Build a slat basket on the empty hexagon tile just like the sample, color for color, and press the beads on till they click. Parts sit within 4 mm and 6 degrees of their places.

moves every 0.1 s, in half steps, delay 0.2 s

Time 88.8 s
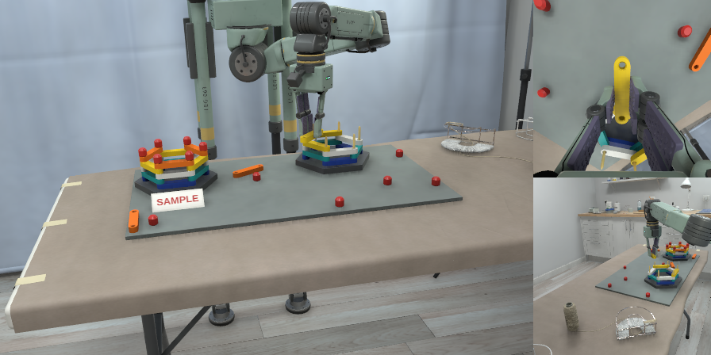C521 R529586552500600499414500552017e572541633

R579500560500480500500e506486591
R569502553501482498500
R558506544501486498500
R537504529500490500500
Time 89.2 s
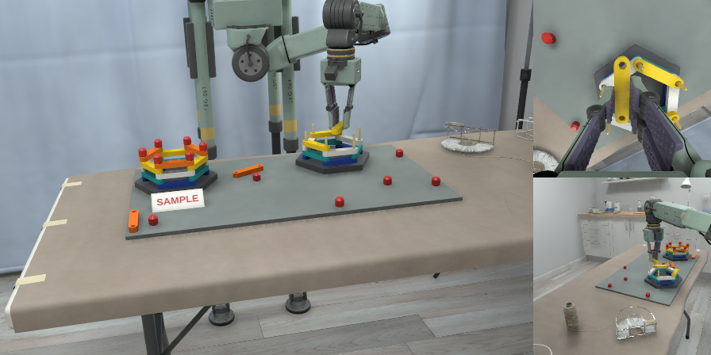C521 R547586565500600499407500538017e574538652

R519502515
R506502506501498498500
R504502502
hold
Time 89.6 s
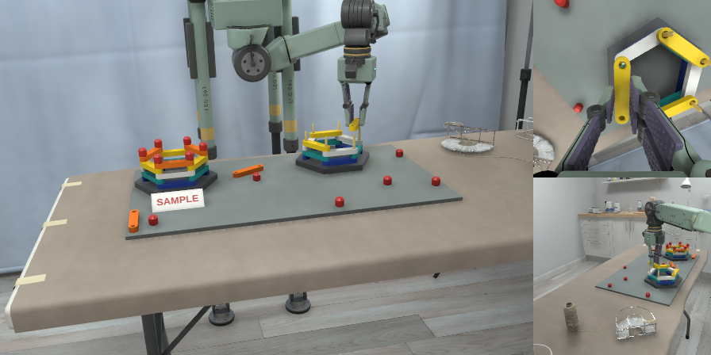C521 R554586571500600499405500532017e574539658

hold
hold
R498508499
R498516499
R500522500
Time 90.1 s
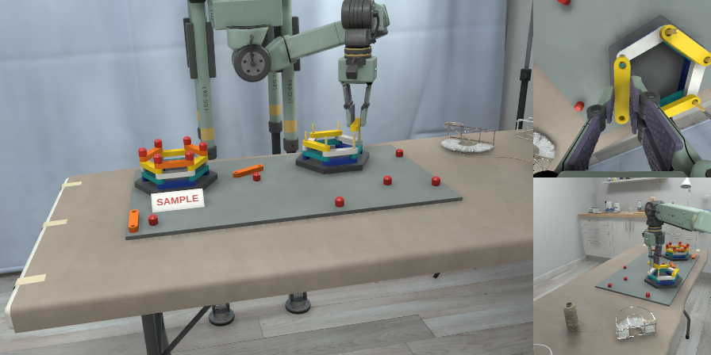C521 R554587571500600500405501532017e574540658

R500526500
R500536500
R500540500
R500532500
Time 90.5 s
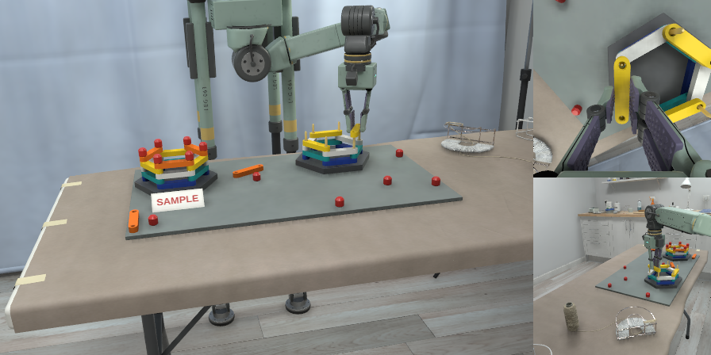C521 R554592571500600500405500532017e575542658

R500518500500500500516
R500506500
R500502500
hold
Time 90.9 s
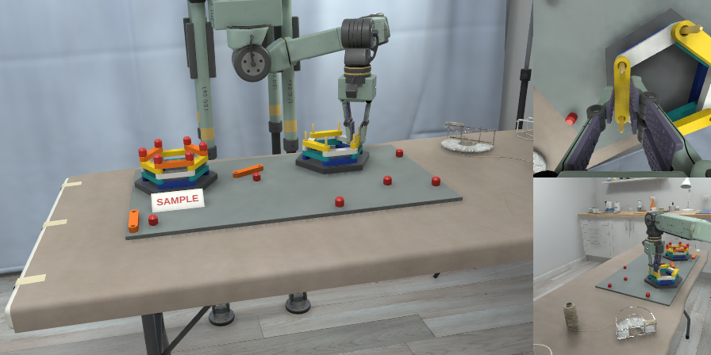C521 R554598571500600500405500532020e575545658

hold
hold
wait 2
R500482500
R498462499
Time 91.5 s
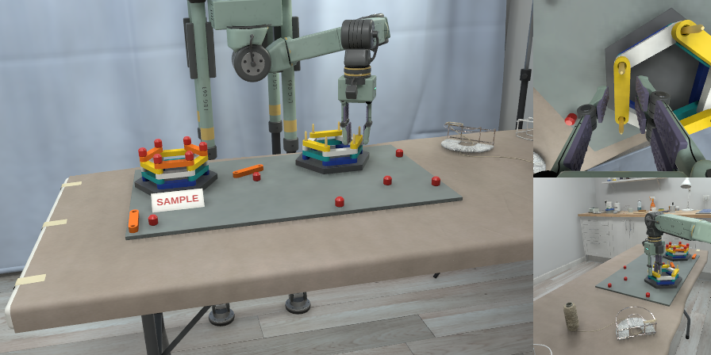C521 R554598571500600500405500532033e575545658

R493448496
R485444490500498500500
R461460475500496500500
R438482460502492501500
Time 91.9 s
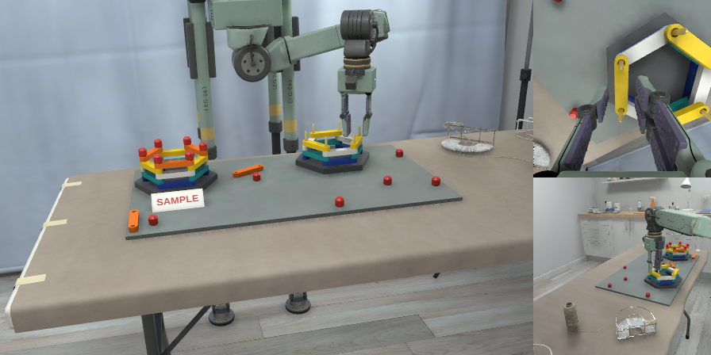C521 R553589570500600500405500532033e574539657

R421496449502490501500
R414500445500490500500
R410500443498488499500
R408500442499488502500
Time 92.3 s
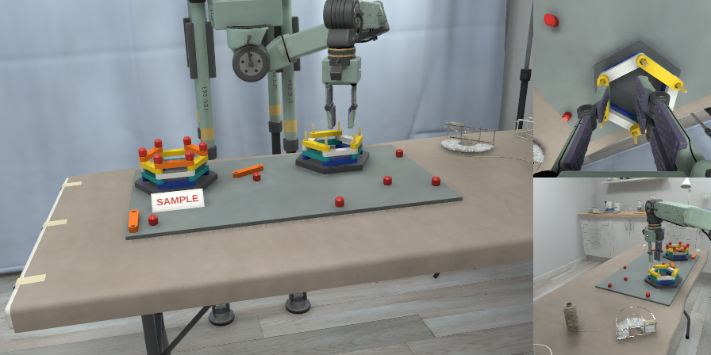C521 R539586561500600501403500526033e572534642

R410504443499488502500
R410510443499488502500
R408512442498490499500
R412514444498490499500
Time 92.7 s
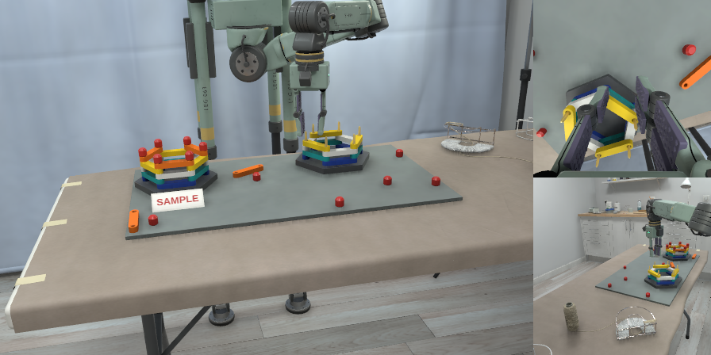C521 R520586549500600500401500517033e566531623

R412516444499488502500
R412516444499488502500
R412516444497490501500
R410516443497490501500
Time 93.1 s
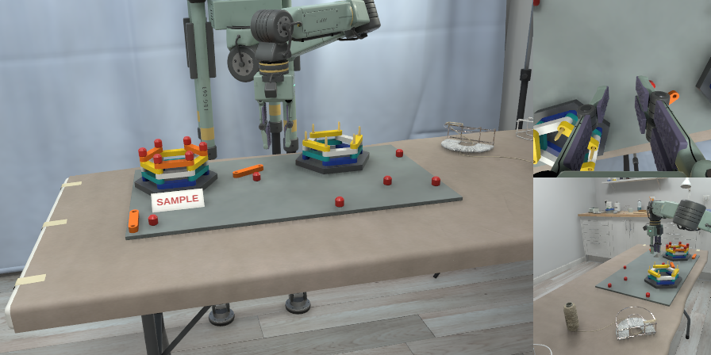C521 R500589537500600501400500509033e556530605

R412516444499488502500
R410516443500488500500
R412516444498488499500
R412516444497490501500
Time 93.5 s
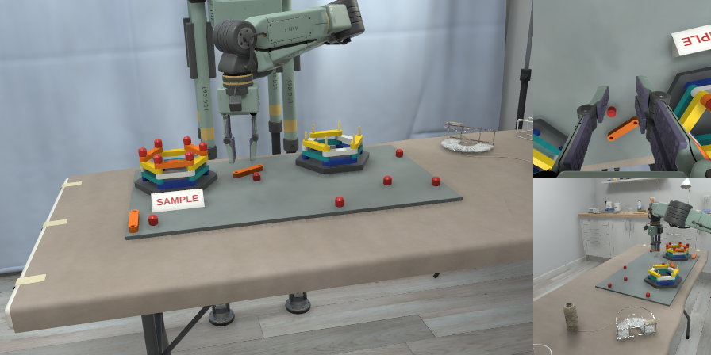C521 R481593525500600501400500500033e541531588

R412516444497490501500
R411516441498488499500
R411516441498488499500
R410516443499488502500
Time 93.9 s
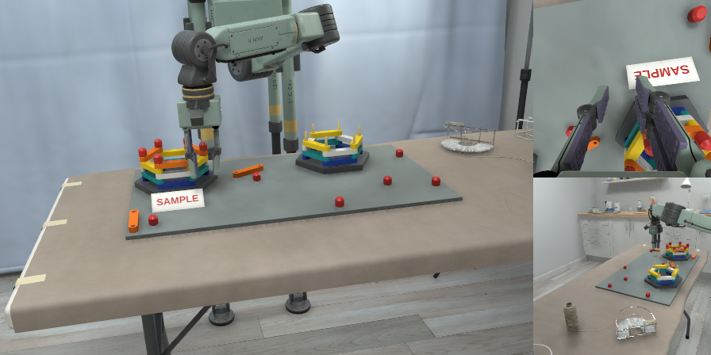C521 R462596513500600500400500492033e523534575

R414516445499490502500
R415516443497490501500
R428522452497490501500
R444524461497492501500
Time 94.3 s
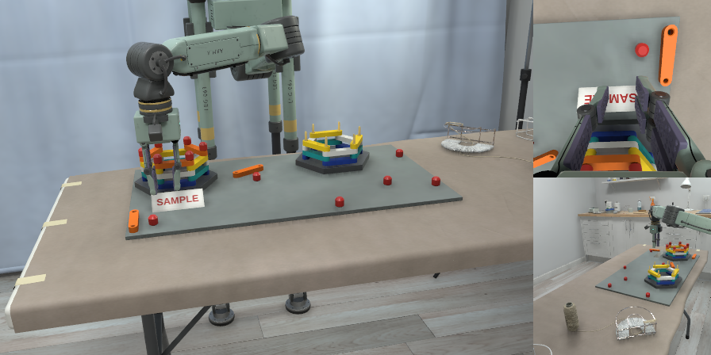C521 R442599501500600501401500484033e500540567

R469522477
R488516489
R498508495
R499504497
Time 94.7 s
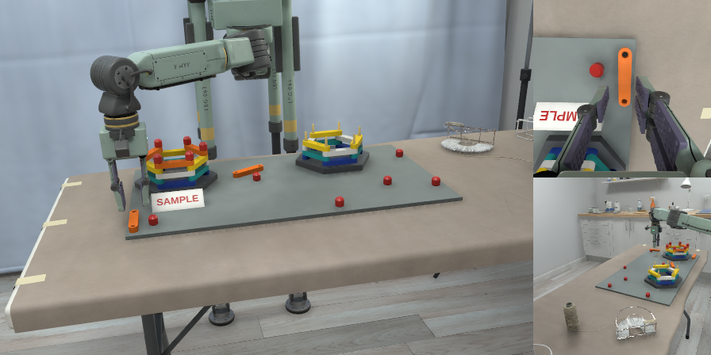C521 R432604495500600501402500479033e488544565

hold
hold
hold
R500508500500498500500
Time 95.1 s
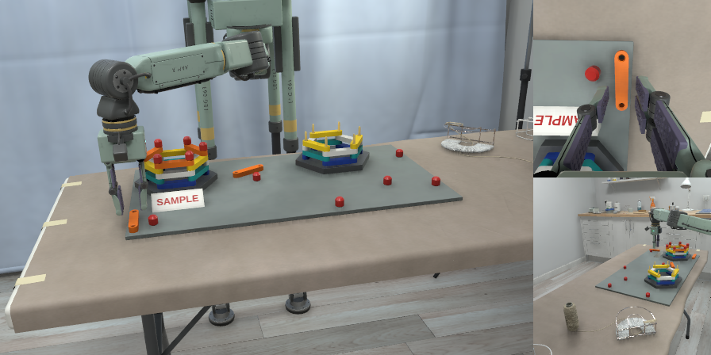C521 R431605494500600500402500479033e488544565

R499518502
R501528503
R502528501500500500467
R500520500
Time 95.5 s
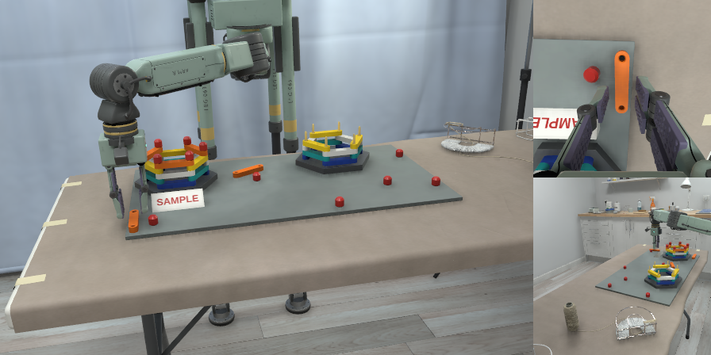C521 R431608495500600500402500479033e489546564

R500512500
hold
hold
hold
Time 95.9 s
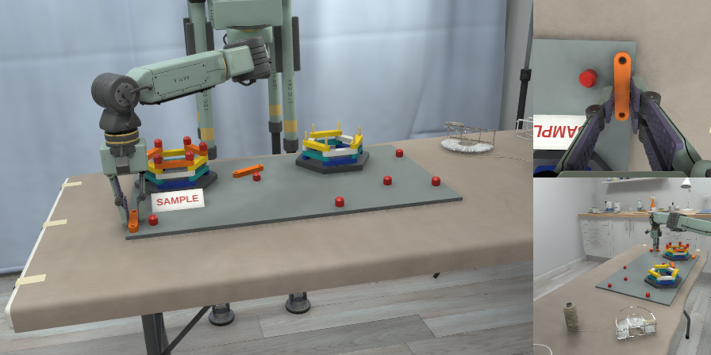C521 R431611495500600500402500479018e489547564

R500482500
R502462501
R513444514500502500500
R529434527500506500500
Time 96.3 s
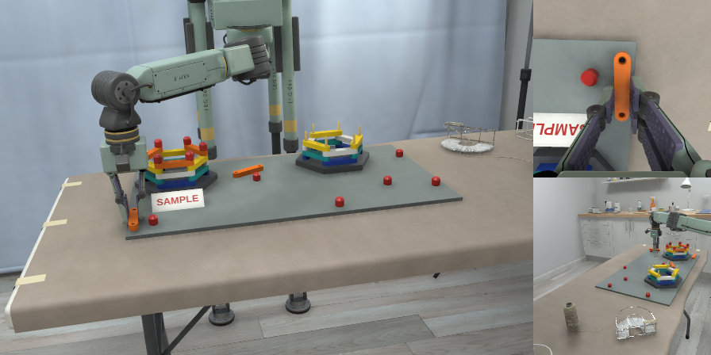C521 R431607495500600500402500479017e489545565

R547436543500510500500
R562444558501512498500
R572448565503512499500
R572450565504512500500
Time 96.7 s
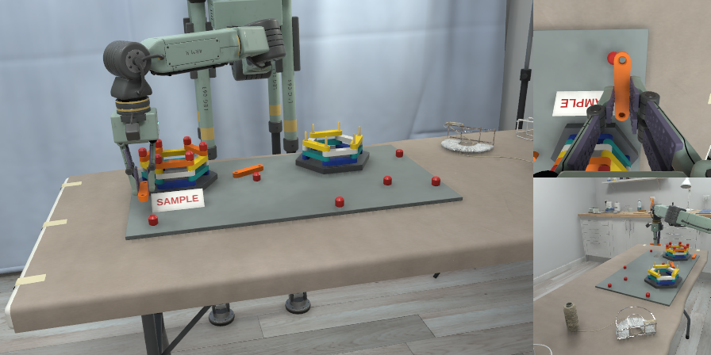C521 R441594503500600499401500485017e504536569

R571456567503512499500
R573464571503514499500e590482548
R577480573502514501500e596512545
R579494574502512501500e594520548
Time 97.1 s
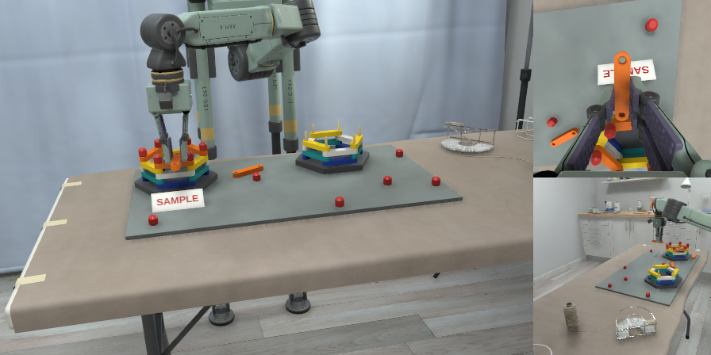C521 R456584518500600499400500494017e524528578

R579500574503512499500
R580502575503512499500
R579502574503512499500
R582504576503514499500
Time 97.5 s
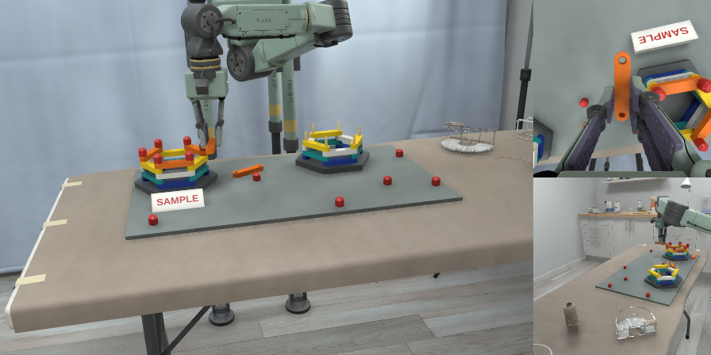C521 R473584534500600499400500503017e544531591

R582504576503514499500
R579504574504512502500
R580504575502512501500
R582502576503514499500
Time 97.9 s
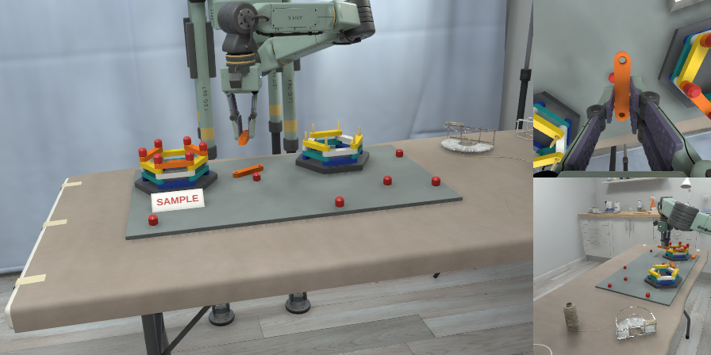C521 R491584549500600499401500513017e559532608

R579502574503514499500e544510600
R579504574503512499500
R579504574502512501500
R579504574502514501500
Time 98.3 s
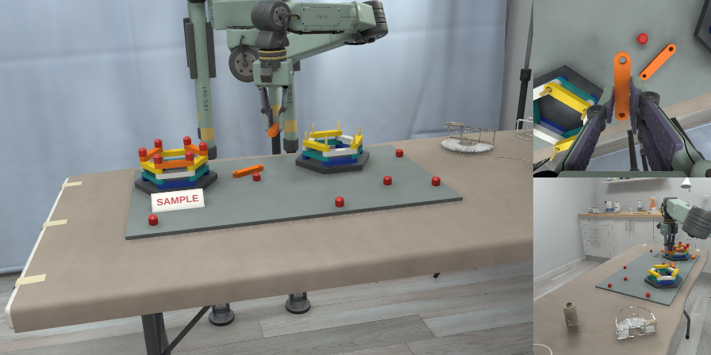C521 R508585565500600499402500522017e570536631

R570506564503512499500
R558506553501508498500e506510582
R538506534501506498500e502500560
R520502518e500500530
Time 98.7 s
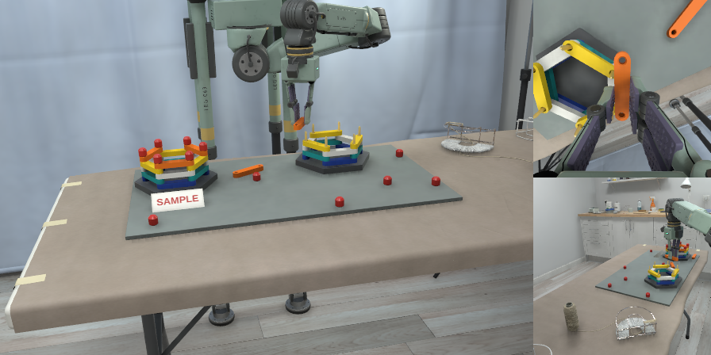C521 R523586579500600500405500530017e575541652

R508502506502502501500e500502509
hold
hold
R500500500
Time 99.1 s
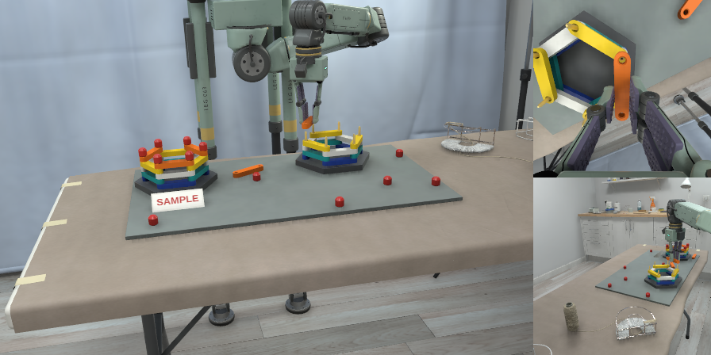C521 R526587582500600500405500532017e575541656

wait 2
R500510500
R500520500
R500528500
R500530500
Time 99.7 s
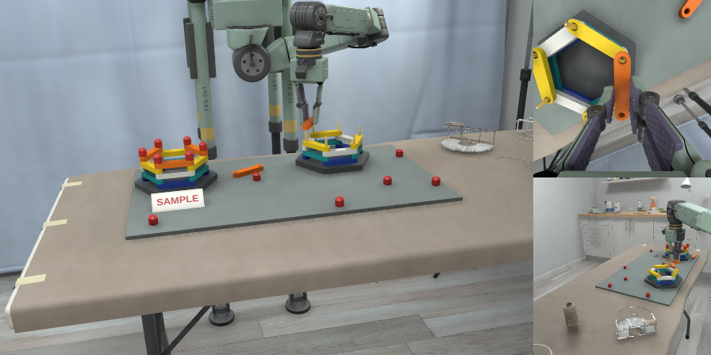C521 R526589582500600500405500532017e575542656

R500526500
R500520500500500500516
R500510500
hold
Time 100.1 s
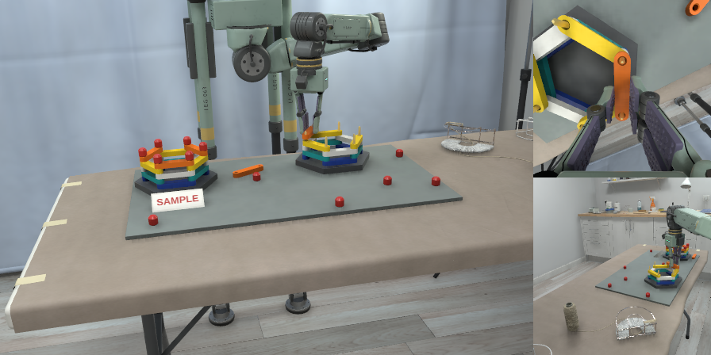C521 R526594582500600500405500532018e575545656

R500500500
hold
hold
hold
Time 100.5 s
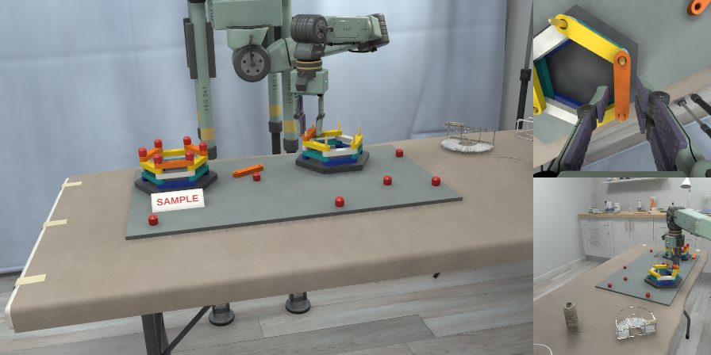C521 R526595582500600500405500532033e575545656

hold
R500482500
R496464498500502500500
R482456491500506500500
R464462478500514500500
R439478465500524500500
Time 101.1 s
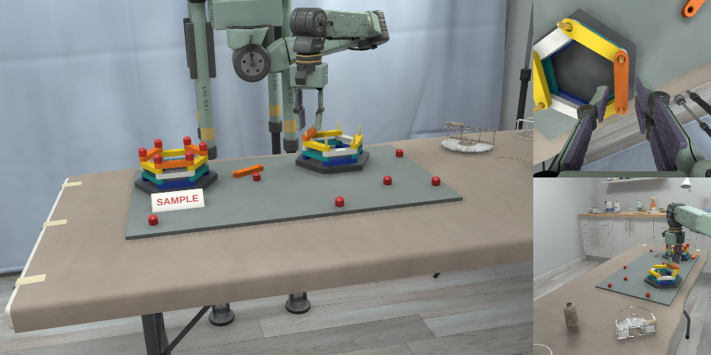C521 R524588581500600500406500534033e575542655

R418498454500532500500
R411522450500536500500
R414542452500536500500
R415556455498538499500
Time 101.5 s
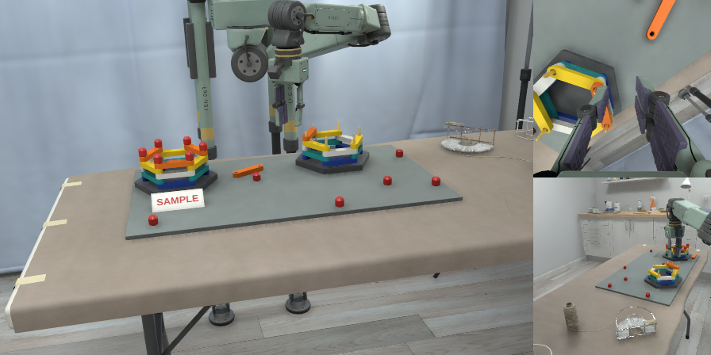C521 R509587572500600501415500553033e572538635

R424562460497536501500
R433560464499532502500
R443552467499528502500
R464532478497518501500
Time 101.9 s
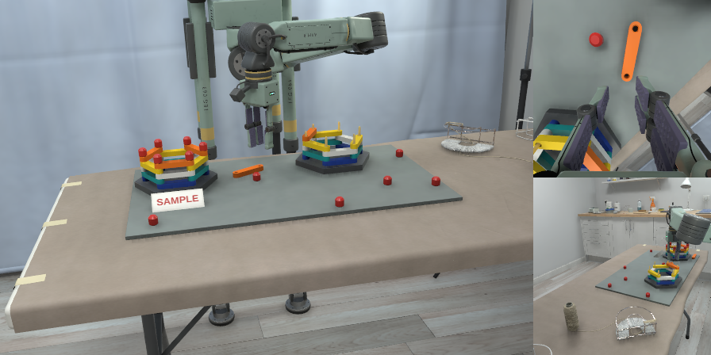C521 R492600564500600501432500574033e566542614

R481516490497508501500
R493506496499504502500
hold
R500502500
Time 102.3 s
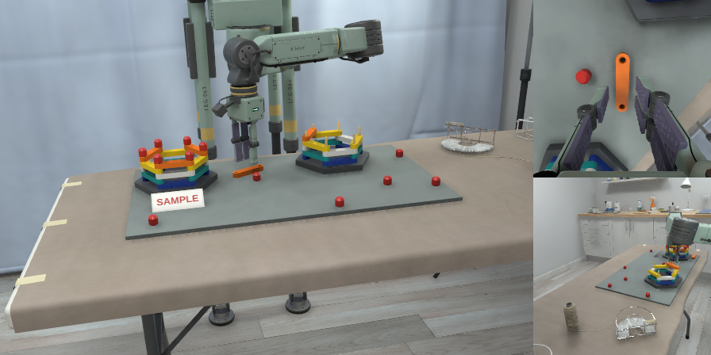C521 R486604560500600500439500579033e563544608

hold
R500500500
hold
R500500500
R500508500
R500518500
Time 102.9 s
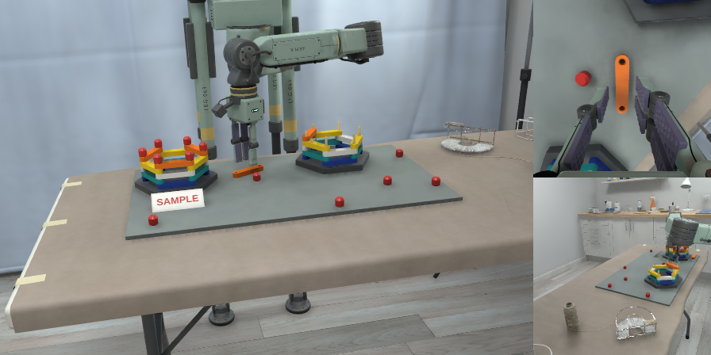C521 R486605560500600500439500580033e563545608

R500526500
R500528500500498500467
R500520500
R500512500
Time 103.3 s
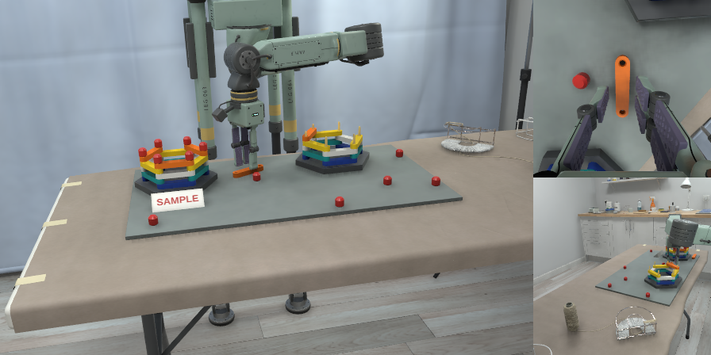C521 R486609560500600500439500579033e563547608

hold
hold
R500500500
hold
